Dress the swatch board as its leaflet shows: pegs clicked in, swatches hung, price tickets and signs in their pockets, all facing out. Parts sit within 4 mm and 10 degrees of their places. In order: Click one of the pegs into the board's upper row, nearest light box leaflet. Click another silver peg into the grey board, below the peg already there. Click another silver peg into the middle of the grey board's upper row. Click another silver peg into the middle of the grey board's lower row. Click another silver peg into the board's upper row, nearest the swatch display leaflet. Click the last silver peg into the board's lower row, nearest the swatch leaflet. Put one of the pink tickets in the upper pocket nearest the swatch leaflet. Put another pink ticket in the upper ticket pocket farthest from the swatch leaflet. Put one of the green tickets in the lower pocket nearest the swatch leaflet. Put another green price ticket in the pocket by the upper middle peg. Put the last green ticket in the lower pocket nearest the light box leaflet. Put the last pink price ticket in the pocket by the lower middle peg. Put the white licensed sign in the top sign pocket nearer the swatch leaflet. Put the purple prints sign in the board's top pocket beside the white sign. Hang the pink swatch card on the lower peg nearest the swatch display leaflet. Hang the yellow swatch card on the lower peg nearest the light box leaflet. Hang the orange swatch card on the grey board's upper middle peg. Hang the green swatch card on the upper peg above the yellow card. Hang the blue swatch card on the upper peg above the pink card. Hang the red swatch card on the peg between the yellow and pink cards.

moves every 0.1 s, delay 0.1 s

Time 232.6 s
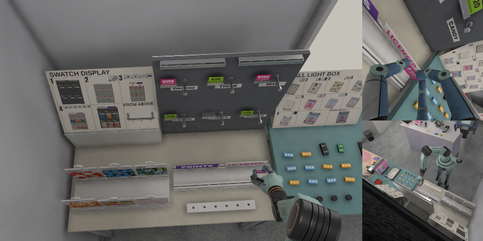C566 R583812340496562578586462535037t500462647i494497634m470517647e573691266

R461468521500500501500
R459471522500500501500
R457472523500500502500
R459475524
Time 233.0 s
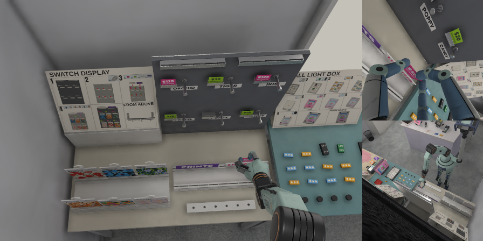C566 R564798349495562578587464534037t500462647i494497634m470517647e560682262

R459476526500499501500
R459478528500499501500
R460480530500500502500
R462483534
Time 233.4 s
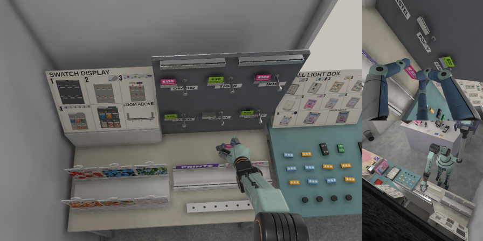C566 R546788362493562578587466535037t500462647i494497634m470517647e550680260

R464485538500500501500
R469489542500500501500
R475493545500500501500
R483497543
